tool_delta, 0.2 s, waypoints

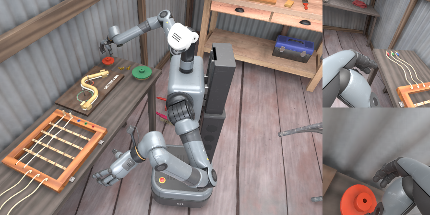R -390 981 1493, 1 100 0, -77 1 63, 66, tips 17 5 123, 27 88 125, 6 88 125, -13 40 67. L -202 801 469, -66 63 41, 44 -13 89, 96, tips 17 13 122, 29 -106 123, 6 -107 125, -18 -107 121. Base. Camera 1077, 1 72 69, 100 -1 0

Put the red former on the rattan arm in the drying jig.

R499500500500500501501t499499500i500501500m500500500r500500500 L500500499 B500500500
